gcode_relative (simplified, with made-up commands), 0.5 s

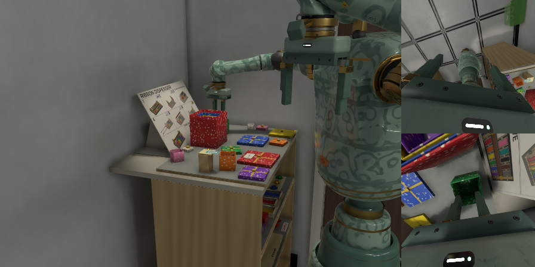R 383 -643 120, 1 0 -100, 75 -66 1, 31. L 379 379 368, 1 0 -100, 50 -86 0, 110. Base. Camera 664 1003 502, -11 -95 -28, -99 12 -3

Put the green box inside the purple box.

T1 G91 G1 X0.6 Y0.2 Z-10.3 A0.2 B0.2 C0.2 S31.4
